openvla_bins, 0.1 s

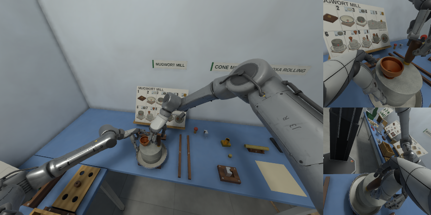R -16 180 623, 0 81 59, -73 40 -56, 41, tips 14 22 134, 26 79 136, 7 79 136, -11 44 71. L -122 230 709, 57 77 28, -42 56 -71, 104, tips 9 10 133, 26 -113 135, 7 -113 135, -11 -44 71. Base. Camera 716, 0 -81 -59

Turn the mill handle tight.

127 128 128 128 94 104 101 128 128 128 128 128 128 128 128 128 128 128 128 130 129 128 128 128 128 255 128 128 128 128 128 128 128 128 128 128 128 128 128 128 128
